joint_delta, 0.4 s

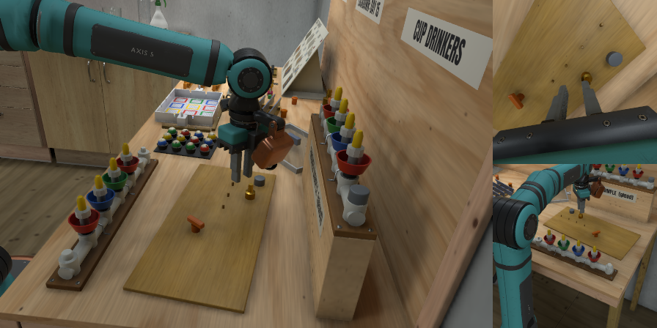R joints -8 5 97 0 78 50, 700 89 77, 0 -1 -100, 67 74 -1, 25. Camera 729 -625 496, -3 88 -48, 100 6 6

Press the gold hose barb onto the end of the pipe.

R493522480502496542500
